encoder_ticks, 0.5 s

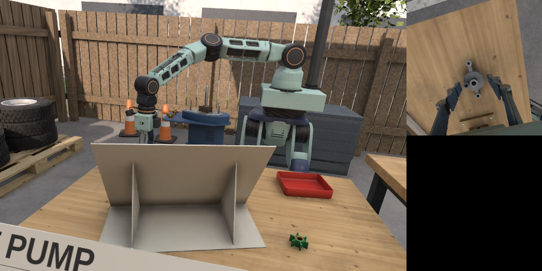R joints 79 85 54 58 -65 63 -119, 388 -532 49, 0 -1 -100, -100 0 0, 74. Torso joints 387. Base. Camera 1276 -177 479, -93 -14 -33, -17 98 7
2950,3016,2665,2708,1307,2768,696,74,387,0,0,2048

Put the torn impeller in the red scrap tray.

2992,2890,2716,2815,1347,2833,735,74,388,0,0,2048
